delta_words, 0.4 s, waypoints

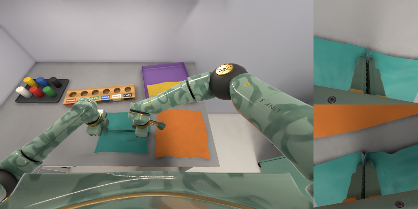R -61 605 225, 0 100 1, -5 1 -100, 2. L -261 605 235, 1 100 1, 5 -1 100, 2. Base. Head 0 57. Camera 1419, 0 84 54, 100 0 0

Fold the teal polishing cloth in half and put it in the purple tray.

R right 1 up 20 away 2 tipaway 1 close 2 L left 1 up 20 away 1 tipaway 0 close 2 B500500500
